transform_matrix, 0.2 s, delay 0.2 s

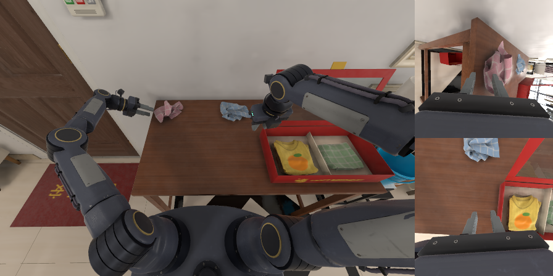R 405 -187 222, 25 0 -97, 16 -99 5, 30. L 663 322 37, 26 -74 -62, 1 -64 77, 38. Base. Head 0 54. Camera 46 1 651, 58 0 -81, 0 -100 0
right matrix: 0.953 0.162 0.254 0.405 0.169 -0.986 -0.004 -0.187 0.250 0.047 -0.967 0.222; gripper: 0.030
left matrix: 0.965 0.009 0.262 0.663 0.206 -0.644 -0.737 0.322 0.163 0.765 -0.623 0.037; gripper: 0.038
base: 0.000 0.000 0.000
head: 0.001 0.948

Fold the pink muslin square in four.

right matrix: 0.953 0.163 0.254 0.405 0.169 -0.986 -0.003 -0.187 0.250 0.046 -0.967 0.222
left matrix: 0.965 0.009 0.263 0.665 0.207 -0.644 -0.737 0.302 0.162 0.765 -0.623 0.035
head: 0.003 0.948
